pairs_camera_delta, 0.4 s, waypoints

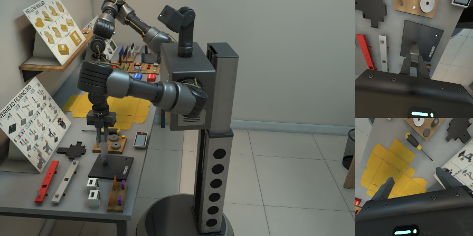R -376 -163 1759, -3 86 50, -67 36 -65, 110. L -313 85 1510, -3 86 51, 99 8 -8, 16. Base. Camera 1002, 4 -86 -50

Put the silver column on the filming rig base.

R: position x=+0 y=+0 z=-1 | L: position x=-1 y=+20 z=+12 rotation rx=-0.4 ry=-0.2 rz=+0.2 grip=-16 | base forward=+1 left=+0 turn_left=+0.0
